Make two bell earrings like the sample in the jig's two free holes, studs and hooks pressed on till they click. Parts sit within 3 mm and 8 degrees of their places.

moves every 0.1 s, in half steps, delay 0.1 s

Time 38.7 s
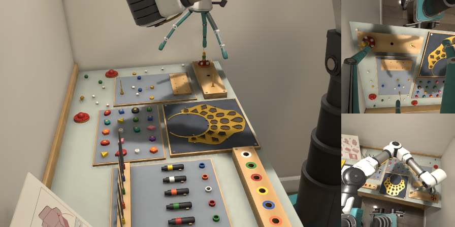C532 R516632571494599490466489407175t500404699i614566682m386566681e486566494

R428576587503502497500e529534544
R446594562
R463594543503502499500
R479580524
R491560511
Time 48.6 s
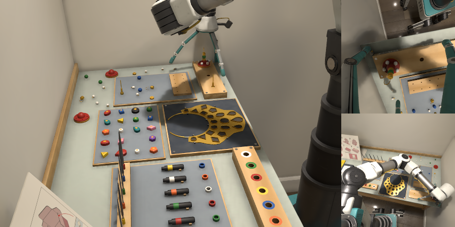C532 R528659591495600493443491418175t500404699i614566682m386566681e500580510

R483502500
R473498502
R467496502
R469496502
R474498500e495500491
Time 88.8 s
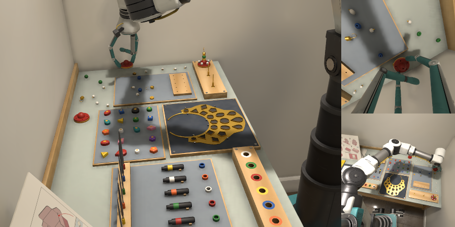C532 R464649585490598515448482583065t500553655i529515700m473515700e482561484

R670466453499530497500e487482452
R670468453499530497500e492488462
R670468453499530497500
R670468455501530498500
R668470454500528500500
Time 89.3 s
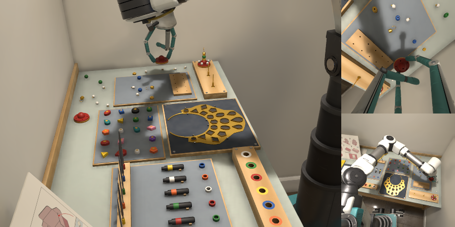C532 R495643577493598516464483592065t500553655i529515700m473515700e480559476

R663472454500526500500
R650480460498520499500
R628490466499516497500
R594508476499510497500
R561522482501508498500
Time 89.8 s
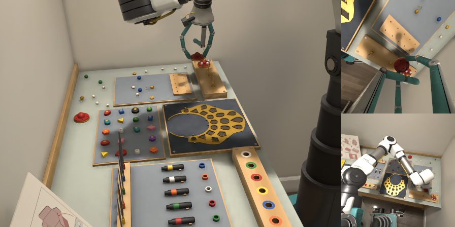C532 R525639569496598517479483596065t500553655i529515700m473515700e481562479

R532520489500504500500
hold
R507502499
hold
hold
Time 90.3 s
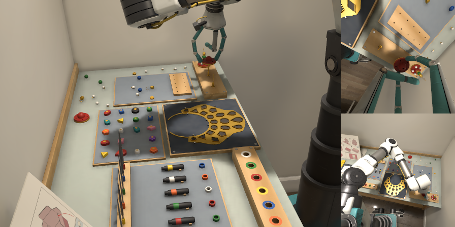C532 R531643567496598517481483597065t500553655i529515700m473515700e482564480

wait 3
R500498500
hold
hold
R503498499
hold
hold
R504498502500498500500
R504500506500494500500
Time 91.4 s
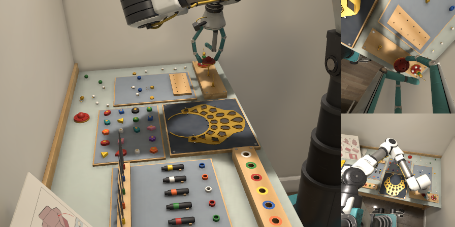C532 R531643567496599517480483597065t500553655i529515700m473515700e482564480

R504500510500490500500
R505502509
R505502504
R504504500
R503508497
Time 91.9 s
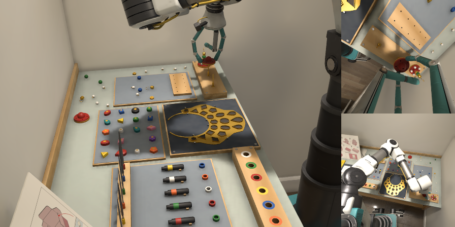C532 R531644569496599517476483596065t500553655i529515700m473515700e483565482

R503510499
R503512499e503510493
R503510499
R503510499
R501510498
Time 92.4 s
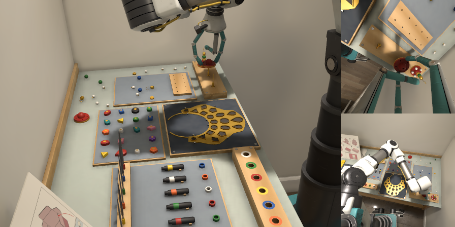C532 R531646569496599517476483596065t500553655i529515700m473515700e483567482

R501512498
R503512499
R503510499
R503510499
R503510499
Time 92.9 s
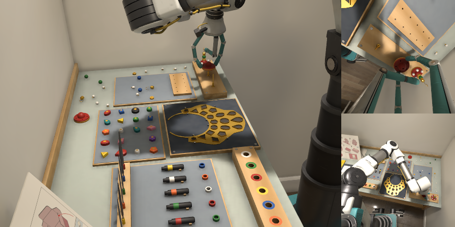C532 R531649569496599517476483596065t500553655i529515700m473515700e484568481

R503512499
R503512499
R503512499
R503510499
R503510499
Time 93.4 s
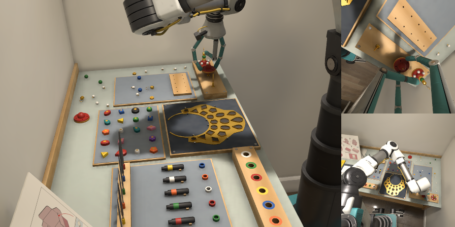C532 R531652569496599517476483596065t500553655i529515700m473515700e484569481

R503510499
R503512499
R503512499
R503512499
R503510499
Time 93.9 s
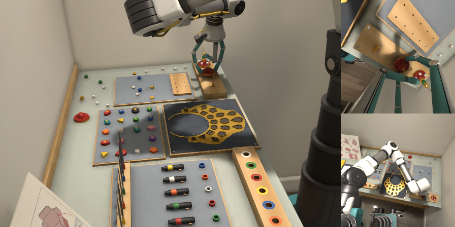C532 R531655569496599517476483596065t500553655i529515700m473515700e485570482

R503510499
R503510499
hold
hold
hold
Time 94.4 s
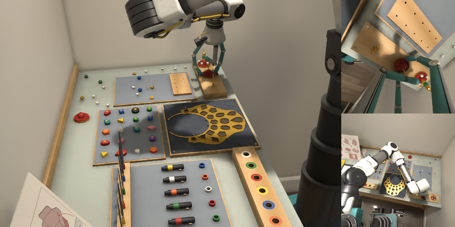C532 R531657569496599517476483596065t500553655i529515700m473515700e485571482

Ri504502500m496502500
Ri511506500m489507500
Ri512507500m488507500
Ri506504500
Ri498500500m499500500
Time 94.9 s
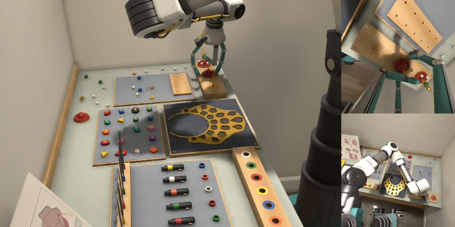C532 R531657569496599517476483596083t500553655i541521700m462522700e485571482

Ri495499500m503498500
Rm504498500
Ri497499500
hold
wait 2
R503486499
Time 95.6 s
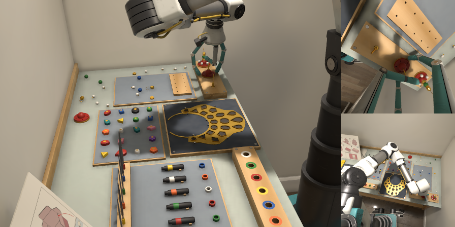C532 R531657569496599517476483596076t500553655i535520700m465520700e485571482

R503472499
R503456499
R503450499
R503454497
R503462499
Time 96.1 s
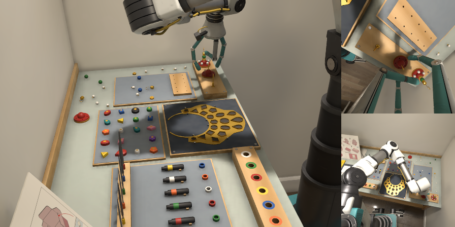C532 R531649569496598517476483596076t500553655i535520700m465520700e484568482

R501474498
R501486498
hold
hold
Rt500491511i498499500m502499500
Rt500489513
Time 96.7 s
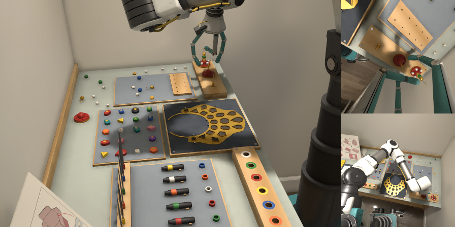C532 R531647569496599517476483596074t500550658i534520700m465520700e483566482

Rt500488513m502499500
Rt500487512
Rt500487512
Rt500486511
Rt500485510
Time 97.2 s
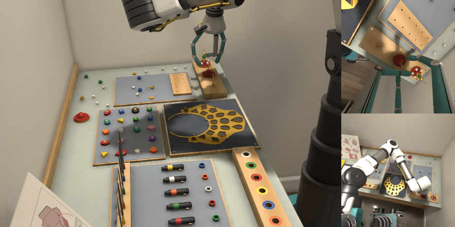C532 R531647569496599517476483596057t500528680i533519700m467519700e483566482

Rt500485510
Rt500484509
Rt500484508
Rt500485506
Rt500486505
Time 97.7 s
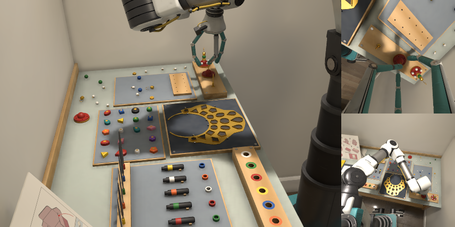C532 R531647569496599517476483596040t500503694i533519700m467519700e483566482

Rt500488503
Rt500489502
Rt500489501
Rt500489501
Rt500489501
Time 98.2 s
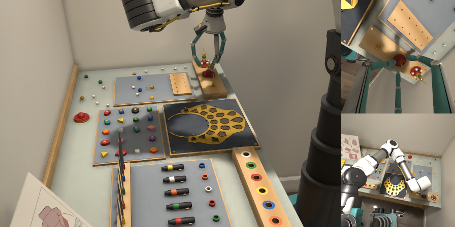C532 R531647569496599517476483596050t500483699i533519700m467519700e483566482

Rt500489501
Rt500489500
Rt500489500
hold
hold
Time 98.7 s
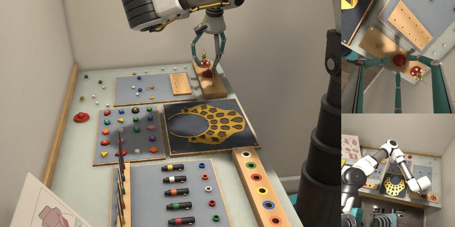C532 R531647569496599517476483596063t500463700i533519700m467519700e483566482

hold
hold
R489484491500494500500
R469470481498490499500
R435466465499480497500
R404472450498472495500
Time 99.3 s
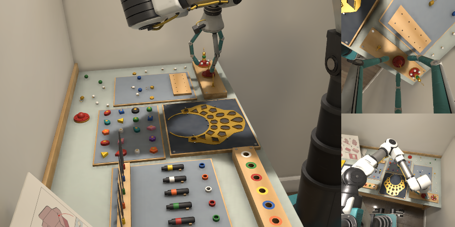C532 R525643566496599516470484594063t500463700i533519700m467519700e482563478

R379482437498462495500
R365490430496456494500
R361494428496450494500
R361496428497446492500
R363496429497442492500
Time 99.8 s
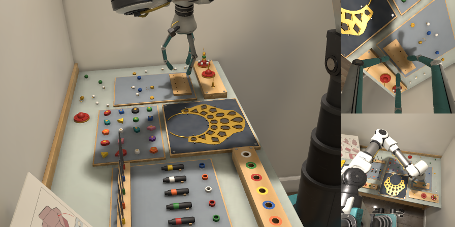C532 R500642553496599512444487582063t500463700i533519700m467519700e478547459

R363496429496440494500
R365496430493440495500
R365496430493440495500
R366496432495438496500
R365496430495438496500
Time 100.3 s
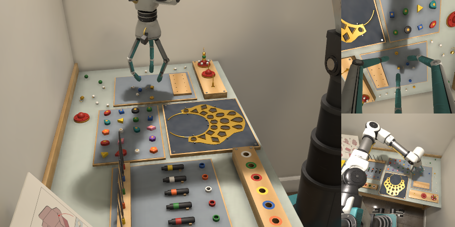C532 R471642538496600507414493551063t500463700i533519700m467519700e479536447

R365496430495438496500
R363496429494440498500
R362496431496442498500
R363498429496446500500
R363506429496450500500
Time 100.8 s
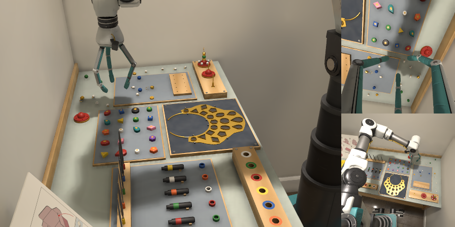C532 R443642524497600503401497512063t500463700i533519700m467519700e480532444

R368518431496454500500
R392538443496462500500
R419554456497470501500
R454560475
R479554487499490502500
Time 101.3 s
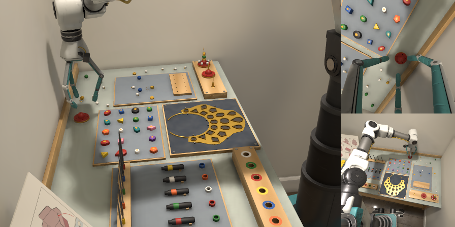C532 R421651512498600499401498485063t500463700i533519700m467519700e479538449

R495536496
hold
hold
hold
hold
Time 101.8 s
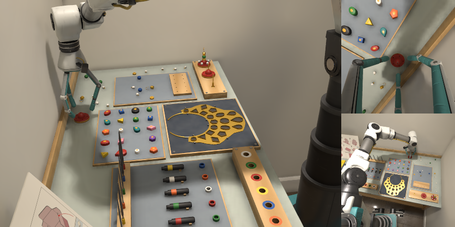C532 R420655512497600499401497484063t500463700i533519700m467519700e478540450

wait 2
R503504499
R503514499
R504524500
R504530500
R504526500
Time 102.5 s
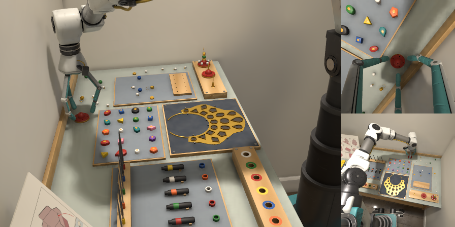C532 R421659512497600499401497484063t500463700i533519700m467519700e478542452

R503520499
R503510499
hold
hold
hold
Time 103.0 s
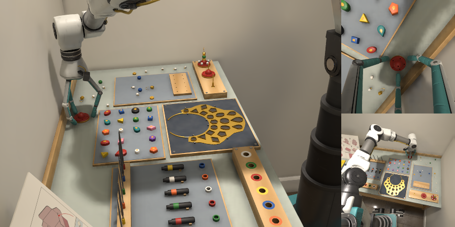C532 R421662512497600499401497484062t500463700i533518700m468519700e478543453

Rt500503500i497498500m502498500
Rt500505500i495497500m504497500
Rt500506500i495497500m504497500
Rt500506500i495497500m505498500
Rt500506500i495497500m505498500
Rt500506500i495497500m505497500
Rt500501500i499500500m505497500
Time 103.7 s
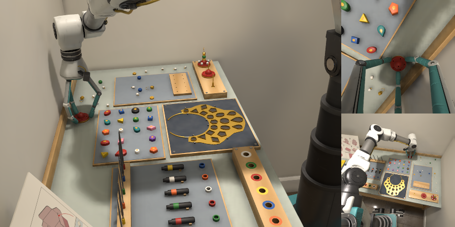C532 R421662512497600499401497484046t500472700i526515700m474515700e478543453

Rt500504498i494497498m505497498
R503498499t500509497i488493496m510494496
Rt500513497i484491495m514492496
hold
hold
Rt500510498m515492496
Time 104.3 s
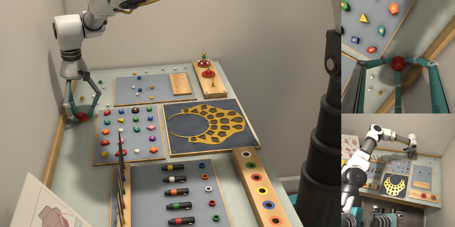C532 R421662512497600499401497484043t500474699i524514699m475515699e478543453

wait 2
R504474500499498502500
R514452503
R548438515500496500500
R588438527500494500500
R627448539500490500500
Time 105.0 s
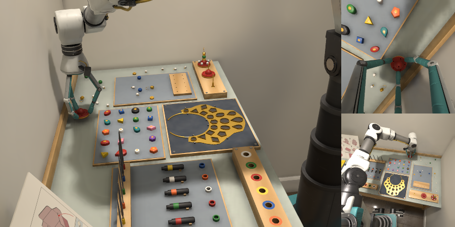C532 R426654514497600499402496482043t500474699i524514699m475515699e479538449

R648458545500488500500
R659466550500486500500
R663472551501484498500
R663474551501482498500
R663474551501482498500
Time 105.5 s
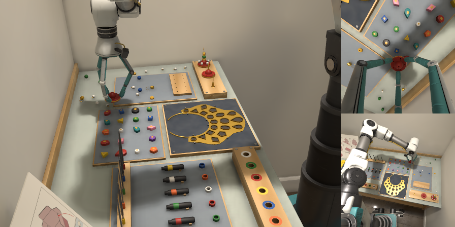C532 R457647525496600499404496473043t500474699i524514699m475515699e479534445

R661474551501482498500
R662474553500482500500
R660474552500482500500
R662472553500482500500
R661472551501482498500
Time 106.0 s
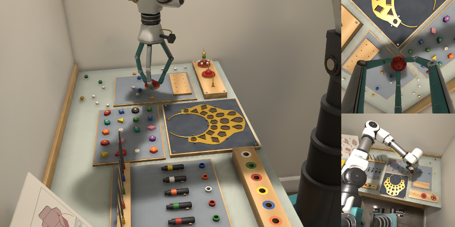C532 R489642535496600498408496461043t500474699i524514699m475515699e478540451

R661474551501482498500e498564568
R657476549501484498500e503576577
R653480549500486500500i484492496m515493496e508582587
R638486543500490500500
R619496538500492500500
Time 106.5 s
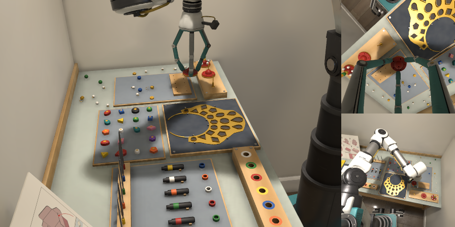C532 R521638546497600498413496451043t500474699i524514699m475515699e479555468

R584512526
R554522516500496500500
R527520507
R513512501
R505504498501500498500
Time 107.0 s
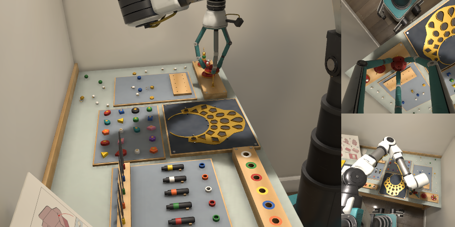C532 R532641550496600498414496449043t500474699i524514700m475515699e481563477

hold
hold
hold
R504498502500502500500
R507500503499504502500
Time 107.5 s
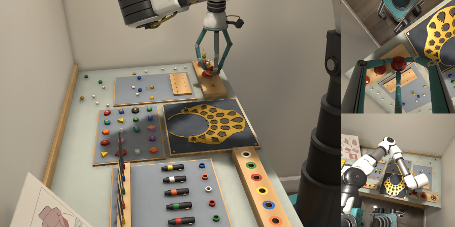C532 R532642549497600498414497449043t500474699i524514700m475515699e481563477

R507502503499506502500
R506504502
R504506500
R503508499
R503510499
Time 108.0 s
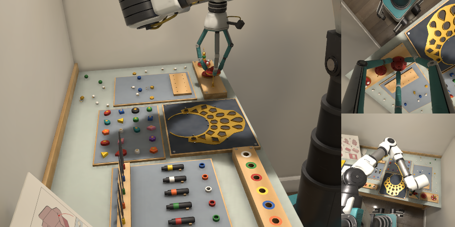C532 R533643550497600498413496451043t500474699i524514700m475515699e482564478

R503512499
R503512499
R503512499
R503510499t500509498i484493496m516493496
R503510499
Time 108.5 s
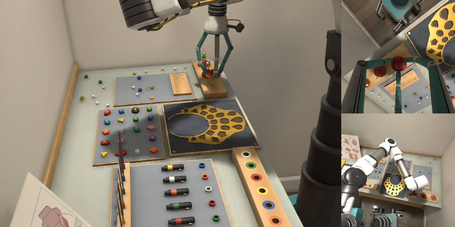C532 R533646550497600498413496451043t500474699i524514700m475516699e482565478

R503510499
R503512499
R503512499
R503512499
R503510499
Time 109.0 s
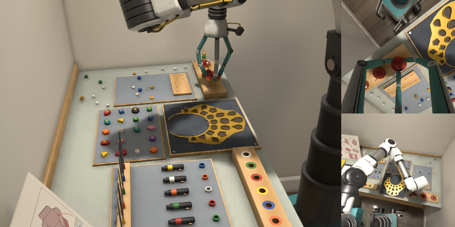C532 R533648550497600498413496451043t500474699i524515700m476516699e482566478

R503510499m515491496
R503510499
R503512499
R503512497
R502512496
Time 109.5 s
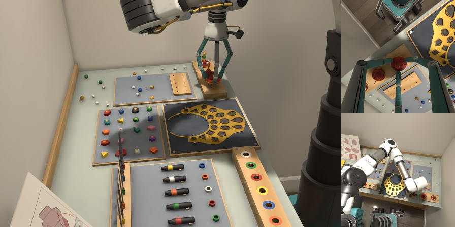C532 R533651550497600498413496451043t500474699i524515700m475515699e483567478

R501510498
R503510499
R502510501
R503512499
R503512499
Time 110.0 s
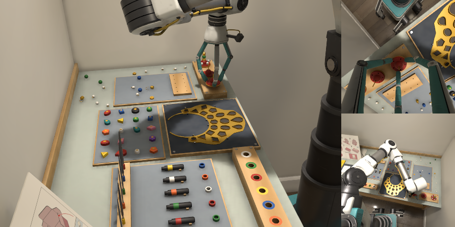C532 R533654550497600498413496451043t500474699i524515700m475515699e483568478

R503512499m516493496
R503508499
hold
hold
hold
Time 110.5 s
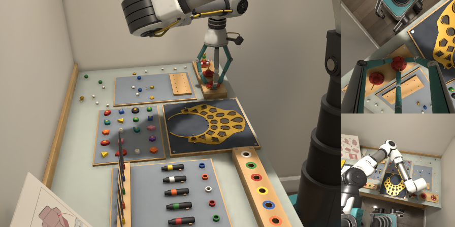C532 R533656550497600498413496451044t500474699i525515700m475516699e483568478

Rt500504499i492496498m508496498
Rt500499500i500500501m500500501
Ri501500500m499500500
Rt500499500i501501500m499501500
Rt500498500i501501499m499501499
Rt500497500i502501500m498501500
Rt500491500i506503500m493503500
Rm495502500
Rm497501500
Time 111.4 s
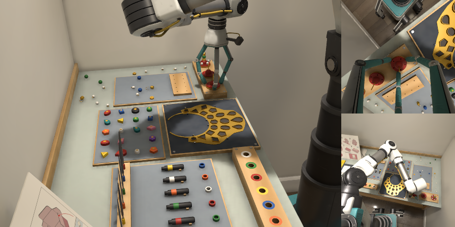C532 R533656550497600498413496451060t500464699i531518700m468519700e483568478

hold
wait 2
R503476499t500505500i495497500m505497500
R496452498500502500500t500511500i490494500m509494500
R464436503500506500500t500511500i489493500m510493500
R425438504501514498500t500512500i489493500m510494500
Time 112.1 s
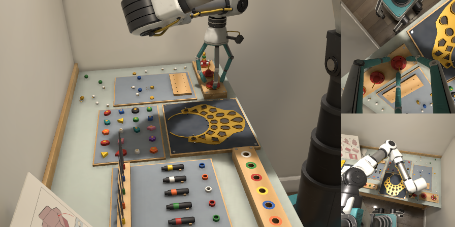C532 R531651550496600498412496452041t500473699i523513700m476514700e482566477

R385456507501522498500t500503500i495497499m505497499
R358474509501528498500t500516495i480488492m520489493
R344488512499534497500t500503500i497499500m503498500
R339494512501538498500t500507499i491495498m508495498
R338496511501540498500t500518493i478488490m522487490
